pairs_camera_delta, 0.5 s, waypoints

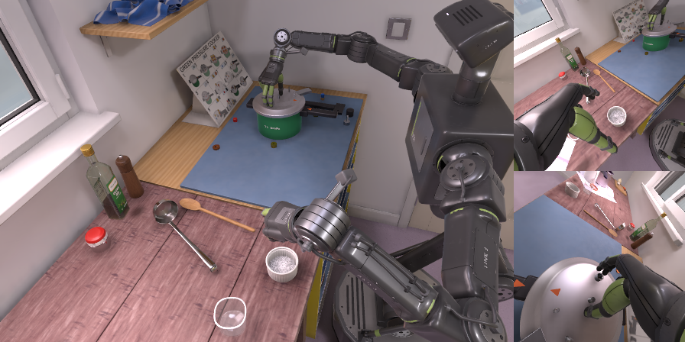R 71 -287 1368, 10 75 66, -53 60 -60, 77, tips 14 -1 125, 25 92 126, 6 91 126, -10 42 59, -22 40 54. L 83 127 740, 28 51 81, 76 40 -51, 96, tips 15 12 123, 23 -106 124, 6 -106 125, -10 -40 66, -21 -39 60. Base. Camera 877, -7 -74 -67

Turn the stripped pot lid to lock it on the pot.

R: position x=-3 y=-21 z=-20 rotation rx=+0.1 ry=+0.0 rz=-0.1 grip=-1 thumb thumb_x=+1 thumb_y=+1 thumb_z=+0 index index_x=-1 index_y=+1 index_z=+0 middle middle_x=+1 middle_y=+1 middle_z=+0 ring ring_x=+0 ring_y=-1 ring_z=+6 little little_x=+0 little_y=+0 little_z=+4 | L: position x=+0 y=+0 z=+0 rotation rx=+0.0 ry=+0.0 rz=-0.1 thumb thumb_x=+0 thumb_y=+0 thumb_z=+0 index index_x=-1 index_y=+0 index_z=+0 middle middle_x=+0 middle_y=+0 middle_z=+0 ring ring_x=+0 ring_y=+0 ring_z=+0 little little_x=+0 little_y=+0 little_z=+0 | base forward=+0 left=+0 turn_left=+0.0
